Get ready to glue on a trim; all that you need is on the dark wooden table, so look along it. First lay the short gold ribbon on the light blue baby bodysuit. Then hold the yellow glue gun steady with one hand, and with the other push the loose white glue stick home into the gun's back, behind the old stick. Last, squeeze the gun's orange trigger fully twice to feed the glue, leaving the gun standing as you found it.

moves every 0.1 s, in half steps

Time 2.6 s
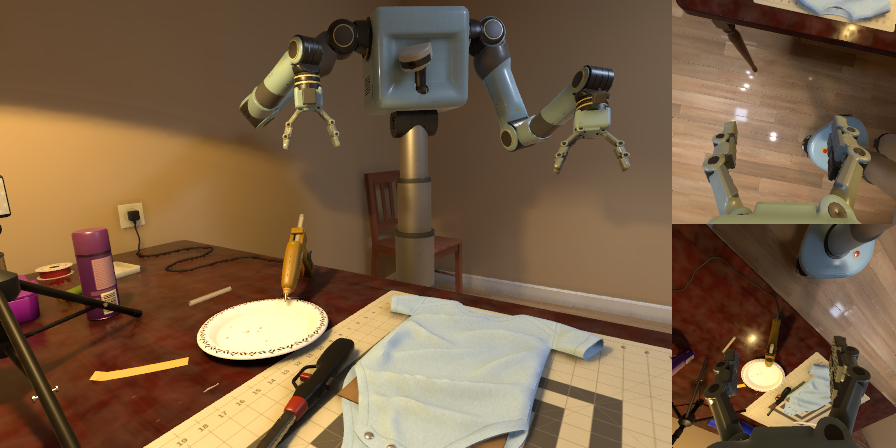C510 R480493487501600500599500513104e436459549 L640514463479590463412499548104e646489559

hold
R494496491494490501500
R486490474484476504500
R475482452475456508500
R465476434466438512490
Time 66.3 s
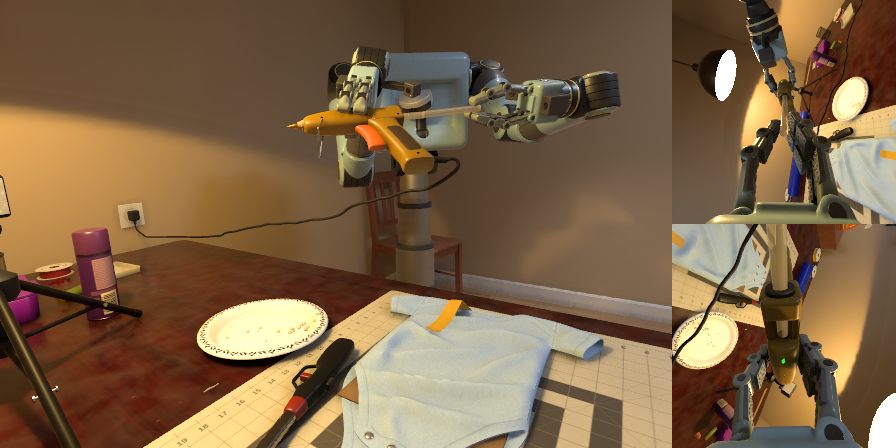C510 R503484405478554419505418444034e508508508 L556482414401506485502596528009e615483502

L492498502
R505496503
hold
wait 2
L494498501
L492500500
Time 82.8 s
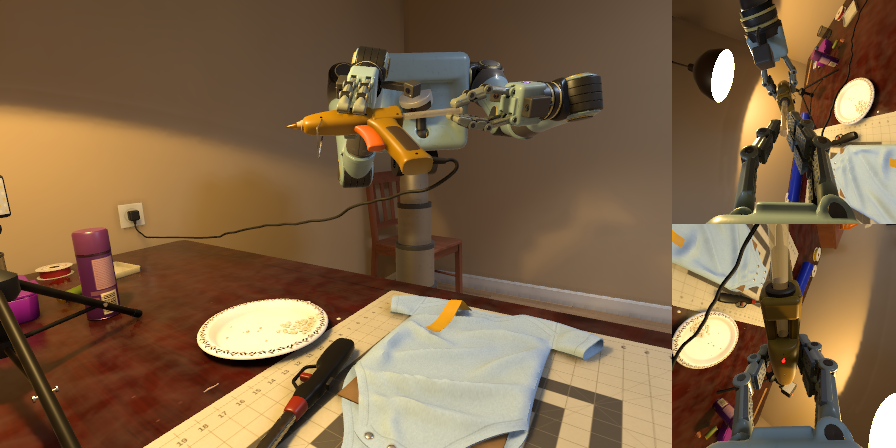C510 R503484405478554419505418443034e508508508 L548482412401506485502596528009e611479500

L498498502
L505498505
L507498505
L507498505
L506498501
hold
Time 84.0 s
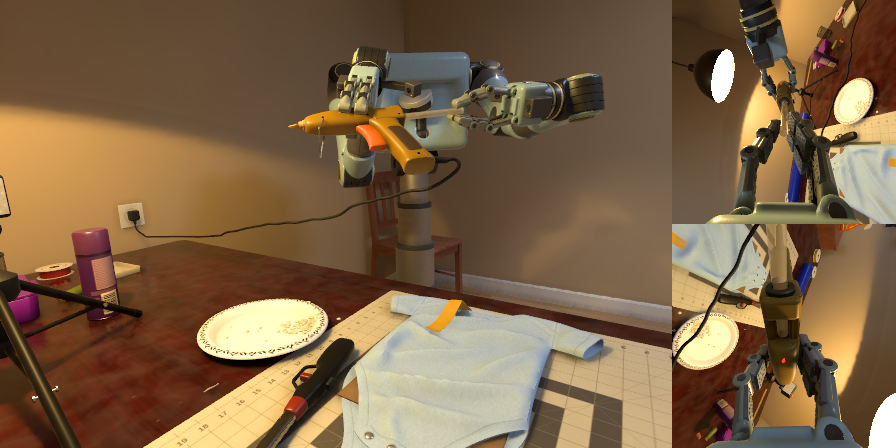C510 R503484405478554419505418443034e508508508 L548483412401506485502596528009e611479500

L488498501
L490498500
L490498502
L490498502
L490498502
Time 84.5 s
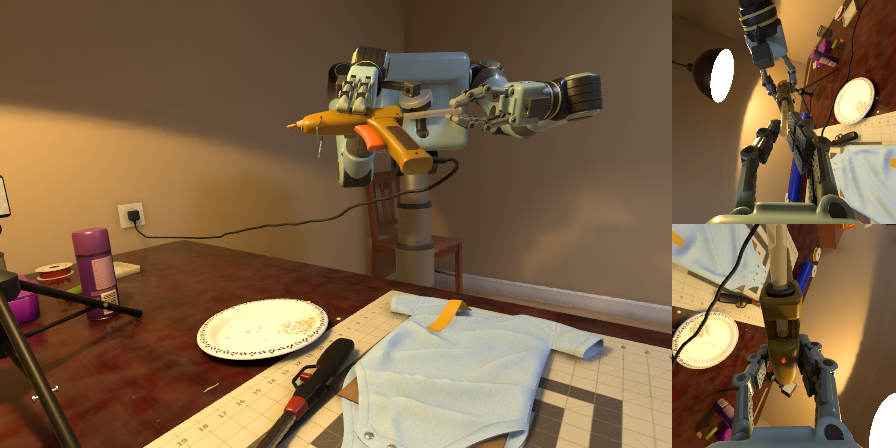C510 R503484405478554419505418444034e508508508 L547483412401507485502596528009e611479500

L490500502
L490498500
L488498503
hold
hold
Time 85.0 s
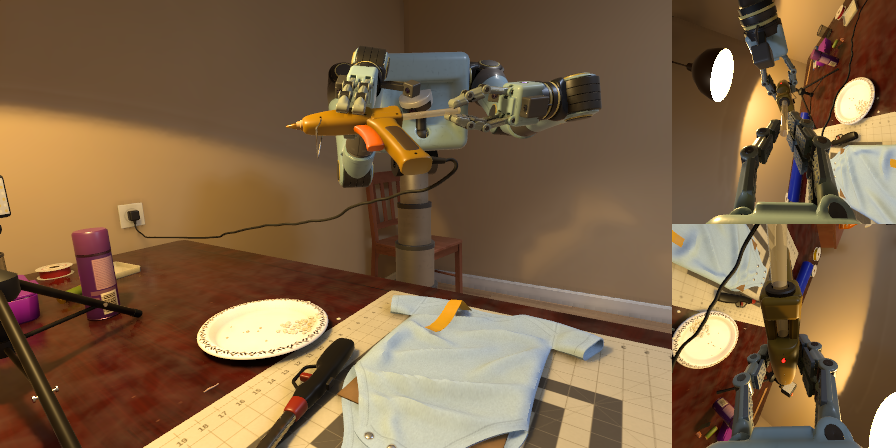C510 R503484405478554419505418444034e508508508 L547483412401507484502596528009e611479500

L490498502
L488500501
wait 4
L488498503
hold
hold
L488498503
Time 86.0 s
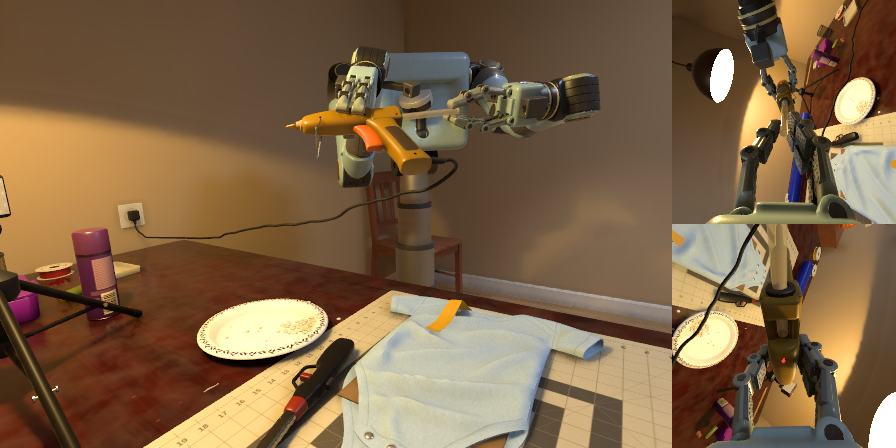C510 R503484405477554419505418444034e508508508 L546483412401506485502596528009e611478500

hold
hold
L488498503
hold
hold
L488498503
hold
L486498503
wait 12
L488498503
hold
hold
L488498503
hold
hold
L488498503
hold
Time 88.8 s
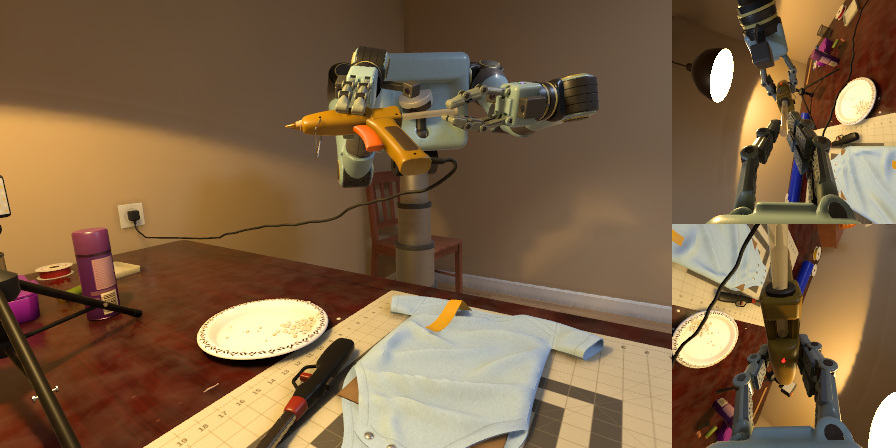C510 R503484405477554419505418443034e508508508 L545483412401506484502596528009e610477500

hold
L488498503
hold
hold
L488498503
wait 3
L486498503
hold
L489496505
hold
L488498503
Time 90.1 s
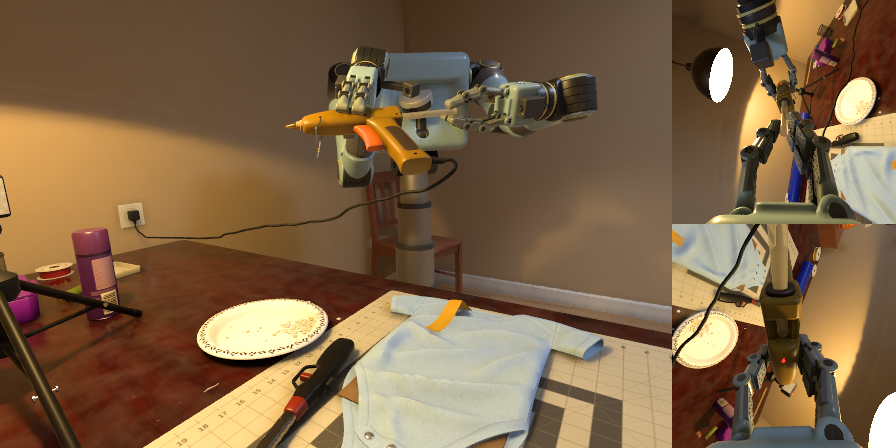C510 R503484405477554419505418444034e508508508 L545483412401507484502596528009e610477500

hold
L488498503
hold
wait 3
L486498503
L484498504
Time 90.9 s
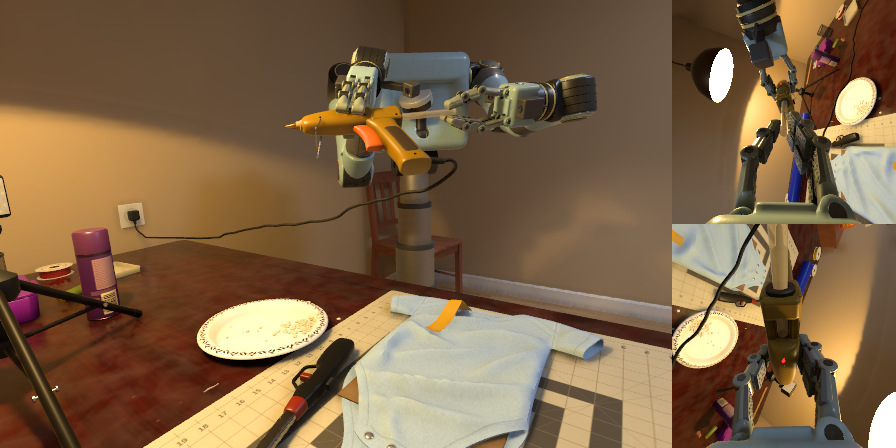C510 R503484405477554419505418444034e508508508 L545483412401506484502596528009e610477500

L484498504
L484498502
L484498502
L484496504
L482496504
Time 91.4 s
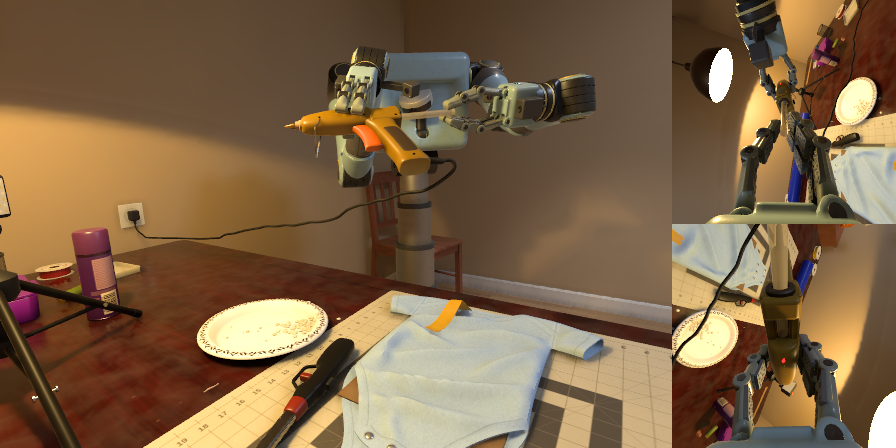C510 R502484405477554419505418444034e508508508 L544483411401507484502596528009e610476499

hold
L482498504
L482498504
hold
L482496504
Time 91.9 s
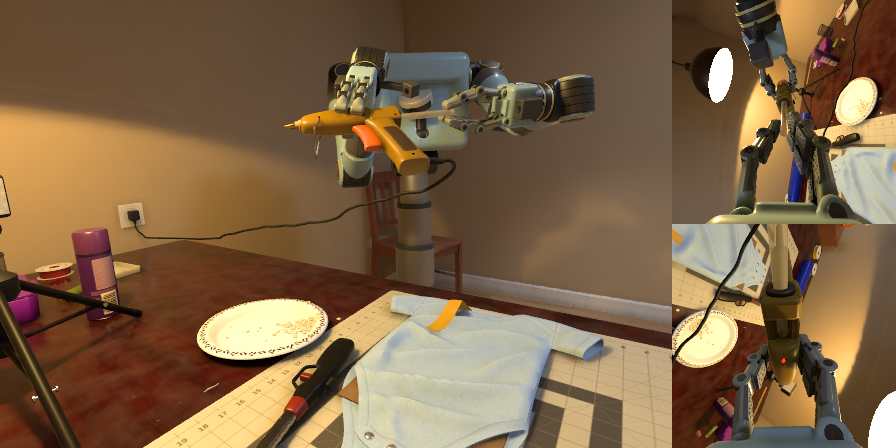C510 R502484405477554419505418444034e508508508 L544483411401507484502596528009e610476499

L480496504
hold
L482498504
L482498504
hold
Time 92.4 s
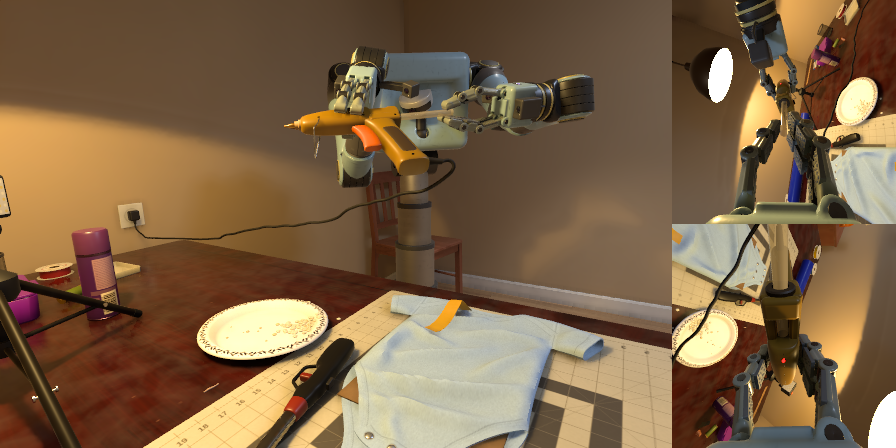C510 R502484405477554419505418444034e507508508 L543483411401507484502596528009e609476499

L480498504
hold
hold
hold
hold
L480496504
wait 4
L480498504
hold
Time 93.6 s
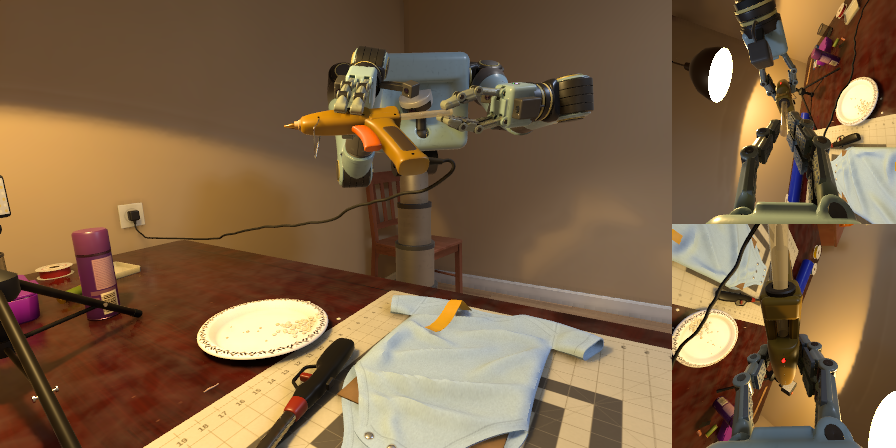C510 R502484405477554419505418444034e507508508 L543483411401507484502596528009e609475499

hold
hold
L481496506
hold
hold
L480498504
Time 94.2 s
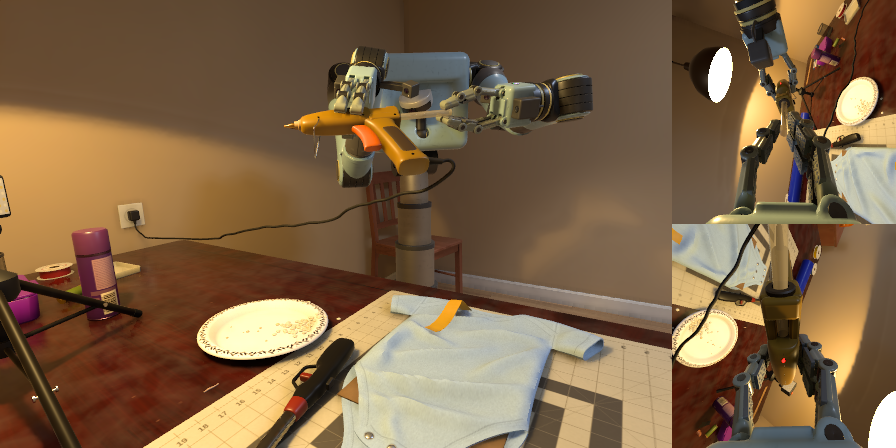C510 R502484405477554419505418444034e507508508 L543483411402507484502596528009e609475499

hold
hold
L480496504
hold
hold
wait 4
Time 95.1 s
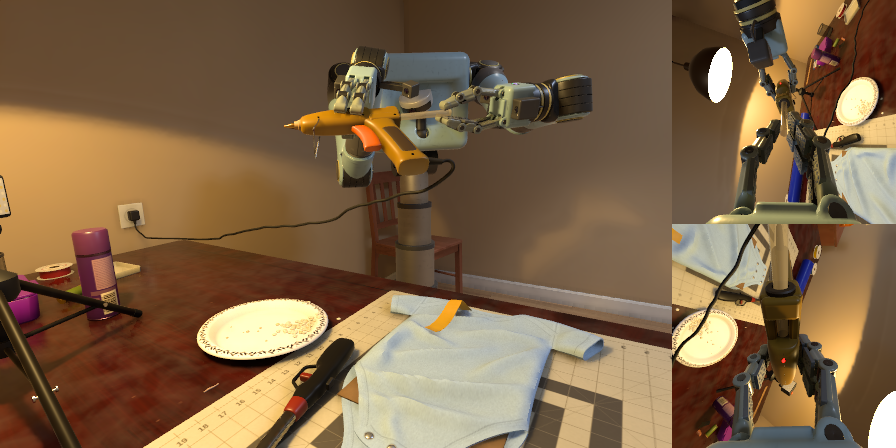C510 R502484405477554419505418444034e507508508 L543483411401507484502596528009e609475499

L481496506
hold
hold
L480498504
hold
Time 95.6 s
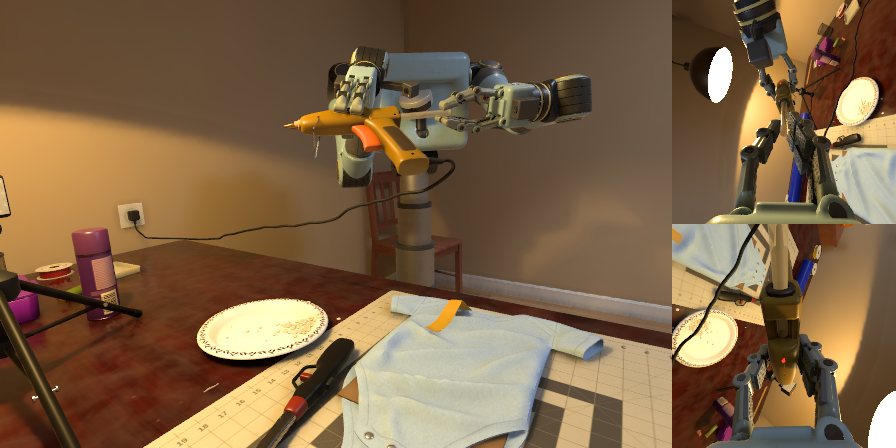C510 R502484405477554419505418444034e507508508 L542483411401506484502596528009e609475499

hold
hold
L481496506
hold
L480496504
hold
